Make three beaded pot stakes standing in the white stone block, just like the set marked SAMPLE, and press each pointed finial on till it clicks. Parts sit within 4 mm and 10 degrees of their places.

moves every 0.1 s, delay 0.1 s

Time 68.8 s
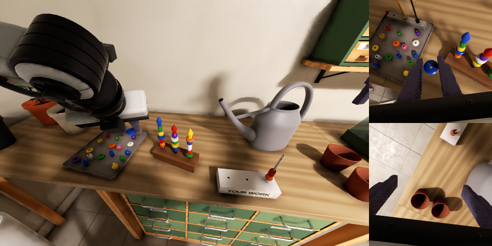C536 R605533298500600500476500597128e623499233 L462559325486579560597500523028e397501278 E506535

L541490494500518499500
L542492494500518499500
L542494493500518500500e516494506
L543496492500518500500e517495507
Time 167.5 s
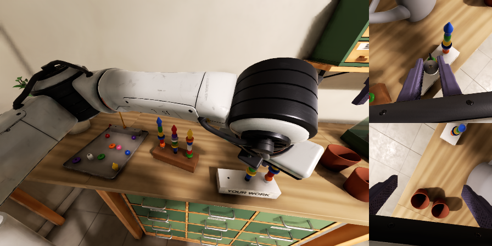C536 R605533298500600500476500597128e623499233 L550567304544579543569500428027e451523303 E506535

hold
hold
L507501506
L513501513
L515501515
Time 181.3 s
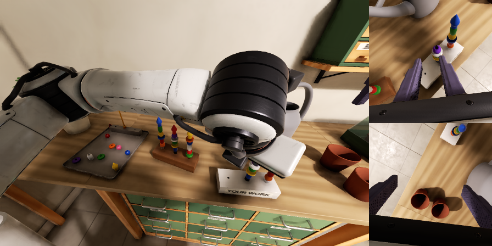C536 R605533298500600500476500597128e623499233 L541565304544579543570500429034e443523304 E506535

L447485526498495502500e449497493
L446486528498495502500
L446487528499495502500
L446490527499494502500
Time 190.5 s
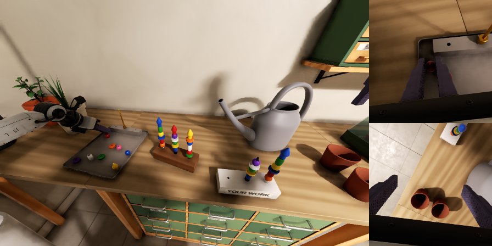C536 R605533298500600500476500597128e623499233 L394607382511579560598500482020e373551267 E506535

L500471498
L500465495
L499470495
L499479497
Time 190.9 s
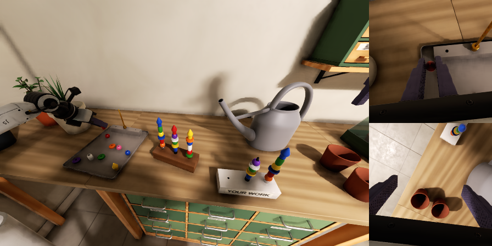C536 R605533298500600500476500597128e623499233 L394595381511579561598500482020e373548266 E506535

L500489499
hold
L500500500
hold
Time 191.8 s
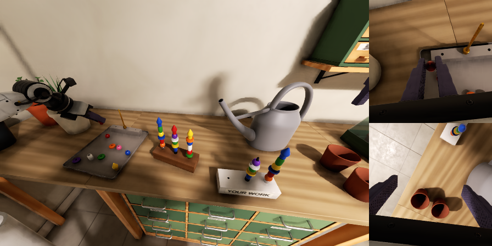C536 R605533298500600500476500597128e623499233 L397587379511579560598500481020e372546266 E506535

L540471483500505500500e500491502
L545468482500506500500e502489505
L547467481499506499500
L548467481499506499500
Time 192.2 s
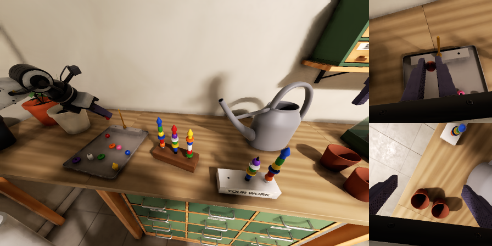C536 R605533298500600500476500597128e623499233 L414575372515578560597501474020e372543266 E506535

L549470480499506500500
L550473480500506500500
L552476479500506500500
L553479478500506500500
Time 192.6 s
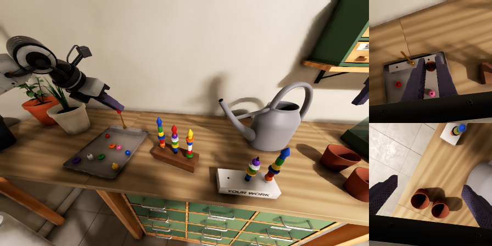C536 R605533298500600500476500597128e623499233 L435561363521579558594500466020e376539272 E506535

L554482477500506500500e517488520
L554486477499506499500e519486520
L555489477499507499500
L555493476500506500500
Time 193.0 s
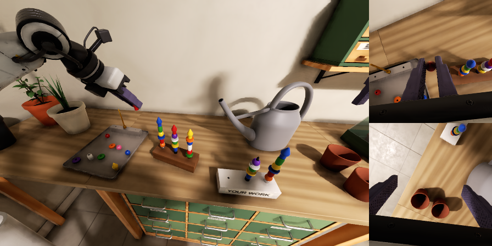C536 R605533298500600500476500597128e623499233 L459553353526579556591500458020e384534281 E506535

L556496475500506500500
L556498476500506500500
L555500476500506500500
L555500475500506499500
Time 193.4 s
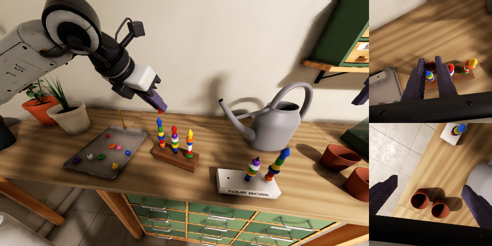C536 R605533298500600500476500597128e623499233 L484551342531579553586501450020e397530292 E506535

L555500473500506499500
L554501471500506500500e540486514
L553503469500507500500
L552503468500507499500
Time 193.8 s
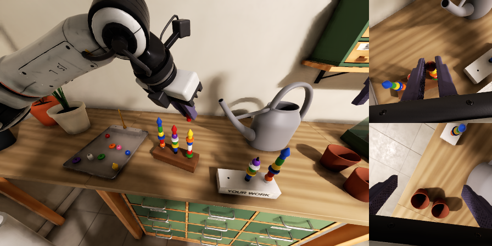C536 R605533298500600500476500597128e623499233 L508551330535579551582501442020e415525300 E506535

L550504466500506499500
L548505464500506499500
L547506462500507499500
L546508464500507500500
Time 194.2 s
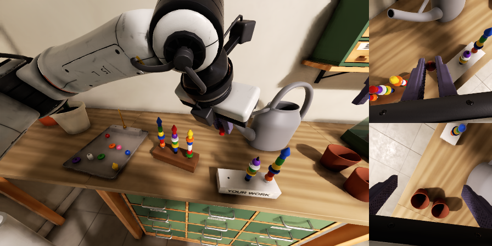C536 R605533298500600500476500597128e623499233 L531553315540579547576501435020e434520303 E506535

L538517474500506500500
L528525484500505499500
L515524494
L506518500
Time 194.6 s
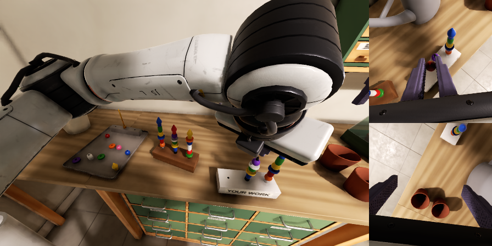C536 R605533298500600500476500597128e623499233 L547560303544579543570501429020e450521303 E506535

L502509501499501500500
hold
hold
hold
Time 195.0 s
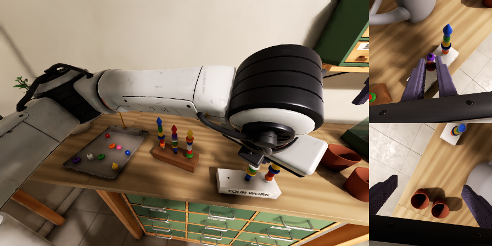C536 R605533298500600500476500597128e623499233 L549565303545579542569500428020e451524304 E506535

L506501507
L513501513
L515502514
L514502513
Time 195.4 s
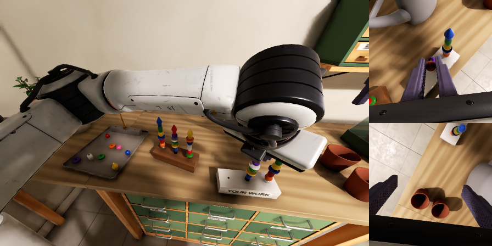C536 R605533298500600500476500597128e623499233 L552565306544579542569500428020e453524303 E506535

L508503508
L502505502
L500506500
L500507500
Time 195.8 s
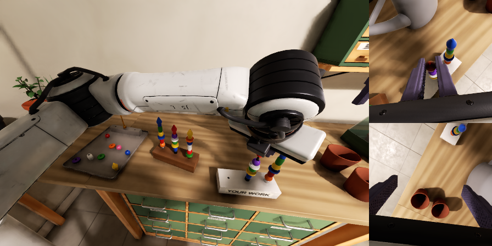C536 R605533298500600500476500597128e623499233 L556567310544579542569500428020e455526303 E506535

L500508500
L500508500
L500508500
L500507500
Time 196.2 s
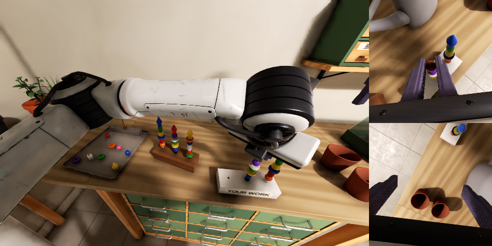C536 R605533298500600500476500597128e623499233 L556570310545579542569500428020e455527304 E506535

L500509500
L500512500
hold
hold
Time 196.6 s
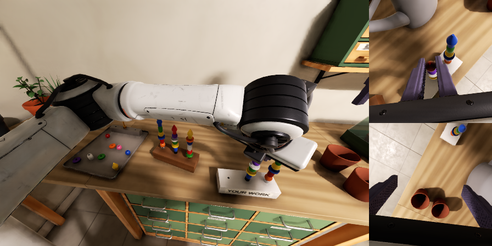C535 R605533298500600500476500597128e623499233 L556571310546578543569500428020e455528304 E506535

L500506500
L500501500
L500496500
L500492500
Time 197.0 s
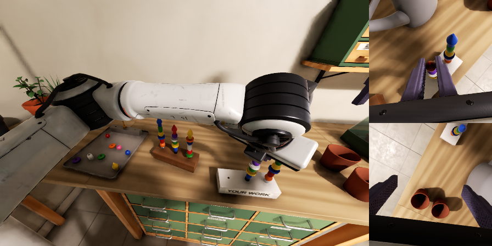C536 R606533298500600500476500597128e623499233 L556571310545579543569500428020e455528304 E506535

L500492500
hold
hold
hold
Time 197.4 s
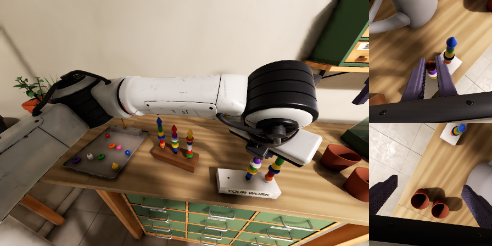C536 R605533298500600500476500597128e623499233 L556569310545579542569500428020e455527303 E506535

L500502500
L500504500
L500505500
L500504500500500500513
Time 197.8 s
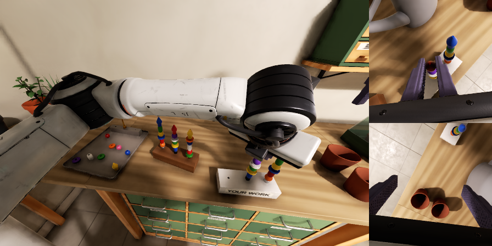C536 R605533298500600500476500597128e623499233 L556570310545579542569500428020e455527303 E506535

L500503500
hold
hold
hold
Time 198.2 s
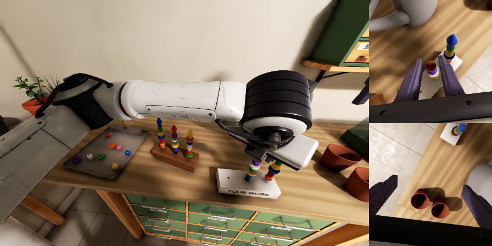C536 R605533298500600500476500597128e623499233 L556571310545579542569500428033e455528304 E506535

hold
L495494495
L489487490
L483480484
L477476482500499500500
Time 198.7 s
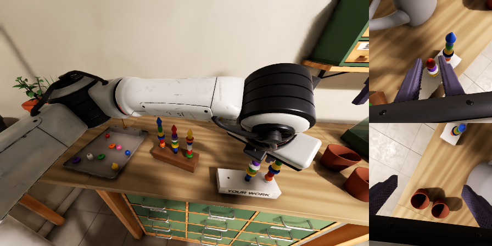C536 R605533298500600500476500597128e623499233 L554568308545579542569500428033e453526304 E506535

L466477491500497500500
L455480503500495501500
L447485515500493501500
L443489523500491500495
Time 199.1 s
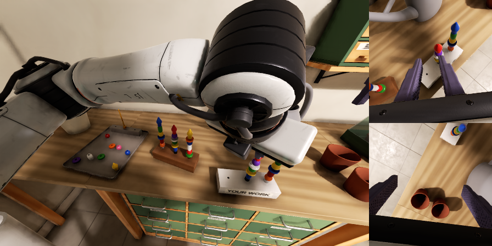C536 R605533298500600500476500597128e623499233 L539558304543579544572500430033e443521304 E506535

L441493527499490500500
L441495528499491501500e447504490
L441496527500491501500
L441497527500490501500
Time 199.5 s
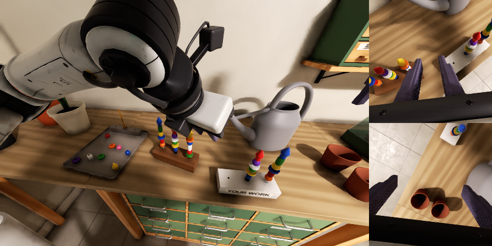C536 R605533298500600500476500597128e623499233 L514555315537579549580499440033e419523301 E506535

L441499527500490501500
L442500527500491501500
L442500526500491501500
L441501526500490500500
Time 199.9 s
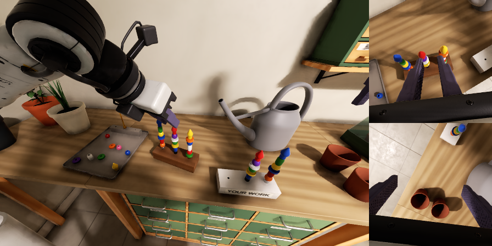C536 R605533298500600500476500597128e623499233 L488554326530579554588500452028e398528292 E506535

L442503527500490500500
L442507526500489501500
L443513525500489501500e475510472
L444519525500489500500e477511471
